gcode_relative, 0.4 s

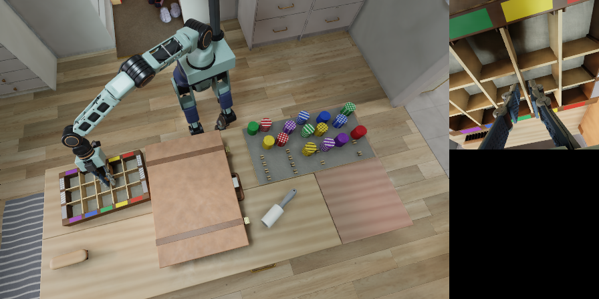R 399 -640 69, 43 -5 -90, 13 99 1, 19. Base. Camera 872 -271 1116, -34 16 -93, 44 90 -1

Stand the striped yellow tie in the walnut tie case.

G91 G1 X12.5 Y43.6 Z71.1 A-0.1 B0.5 C0.9 S58.3
